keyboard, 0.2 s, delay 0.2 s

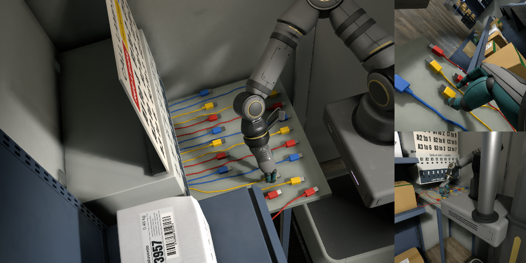R 28 1011 481, 4 100 4, 17 3 -99, 14, tips 13 21 105, 12 58 106, 5 37 62. Base. Camera 1883, -14 84 53, 99 17 0

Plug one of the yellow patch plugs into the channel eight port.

> a10 r5 w1 i6 e10 l4 x1
